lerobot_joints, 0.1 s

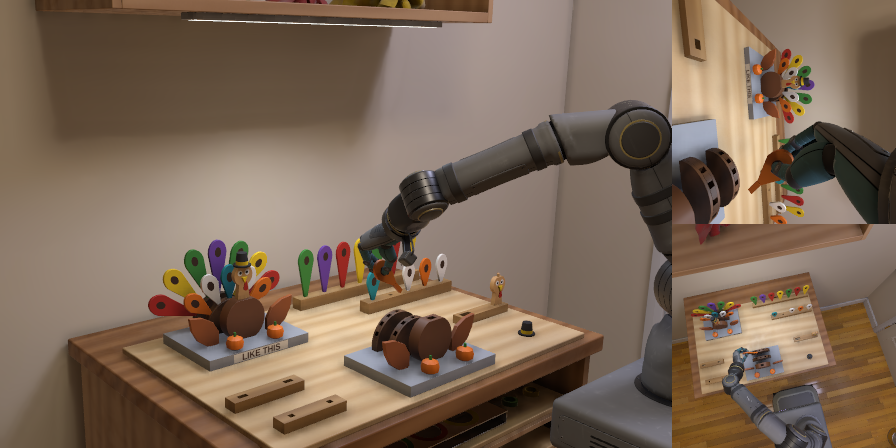R joints -50 20 -10 96 -55 49 42, 501 225 1072, 21 -54 -82, 94 34 2, 0, tips 14 39 102, 18 53 107, 4 49 106. Torso joints 580. Base. Camera -438 1145 1464, 74 -63 -23, -65 -76 2
{"j1.pos": -50.3, "j2.pos": 19.9, "j3.pos": -9.5, "j4.pos": 96.2, "j5.pos": -54.7, "j6.pos": 48.9, "j7.pos": 42.5, "grip.pos": 0, "thumb_x.pos": 14.4, "thumb_y.pos": 38.6, "thumb_z.pos": 102.4, "index_x.pos": 18.3, "index_y.pos": 53.4, "index_z.pos": 107.3, "middle_x.pos": 3.7, "middle_y.pos": 49.2, "middle_z.pos": 106.4, "t1.pos": 580.5, "forward.pos": 0.0, "left.pos": 0.0, "turn_left.pos": 0.0}

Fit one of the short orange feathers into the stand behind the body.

{"j1.pos": -56.2, "j2.pos": 31.2, "j3.pos": -8.2, "j4.pos": 89.8, "j5.pos": -58.1, "j6.pos": 56.3, "j7.pos": 48.0, "grip.pos": 0, "thumb_x.pos": 15.1, "thumb_y.pos": 53.0, "thumb_z.pos": 96.0, "index_x.pos": 17.2, "index_y.pos": 46.0, "index_z.pos": 105.3, "middle_x.pos": 4.0, "middle_y.pos": 40.9, "middle_z.pos": 102.6, "t1.pos": 580.5, "forward.pos": 0.0, "left.pos": 0.1, "turn_left.pos": 0.0}
